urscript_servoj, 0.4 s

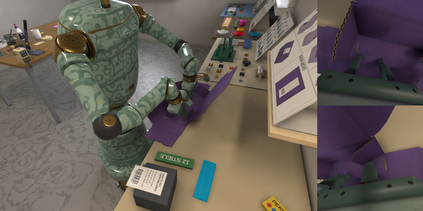R joints 65 33 -79 113 70 -84 111, 476 -51 769, 30 31 -90, -10 -93 -35, 0. L joints 61 26 -69 105 93 -120 103, 458 94 755, 5 -1 -100, -11 -99 0, 50. Torso joints 243. Base. Camera 653 -686 1360, -35 70 -63, 91 40 -7
servoj([1.1393, 0.5772, -1.3718, 1.9674, 1.2139, -1.4667, 1.9384]) # right
rq_move(255) # right
servoj([1.0604, 0.4542, -1.1981, 1.8245, 1.6268, -2.1023, 1.7978]) # left
rq_move(139) # left
set_torso([0.243])
set_base([0.000, 0.000, 0.0000])

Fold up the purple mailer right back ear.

servoj([1.0522, 0.8015, -1.3391, 2.2228, 1.2305, -1.3625, 1.9037]) # right
servoj([1.0394, 0.4512, -1.1947, 1.8108, 1.5904, -2.0786, 1.7694]) # left
rq_move(140) # left
